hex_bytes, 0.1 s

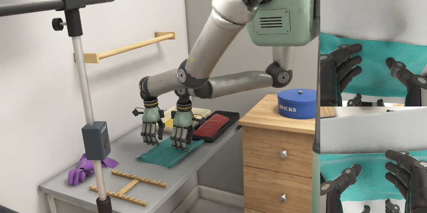R 44 585 1299, -6 100 2, -56 -1 -83, 40, tips 0 -30 145, 23 28 147, 0 28 147, -23 28 147. L -72 585 1375, 4 100 -3, 54 0 84, 40, tips 0 30 145, 23 -28 146, 0 -28 147, -23 -28 146. Base. Camera 1393, -3 31 95, 100 9 0

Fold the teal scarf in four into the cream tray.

80280683B80580480BAEF8008008008008008008008008008008008007FE80283C800800800AEB800800800800800800800800800800800800800800800
